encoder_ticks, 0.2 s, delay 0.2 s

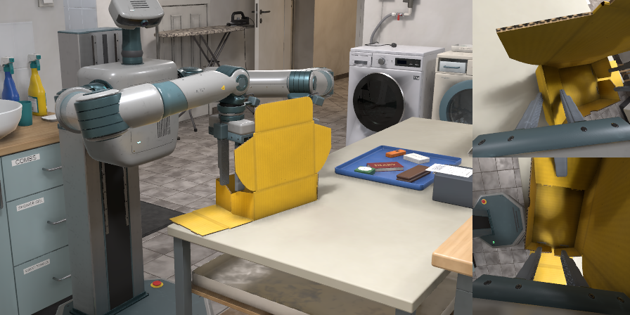R joints 100 36 -86 113 101 -96 3, 532 -145 80, 0 0 -100, 97 -25 0, 50. L joints 90 39 -80 114 -88 73 -121, 582 67 60, 15 -41 -90, -30 -89 35, 45. Torso joints 519. Base. Camera 1412 -1330 570, -57 78 -28, 81 59 0
3186,2460,1068,3338,3202,961,2077,50,3074,2492,1133,3340,1042,2879,673,45,519,0,0,2048

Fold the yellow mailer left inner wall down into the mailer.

3179,2461,1063,3342,3188,968,2078,50,3111,2444,1050,3481,769,2965,893,45,518,0,0,2048
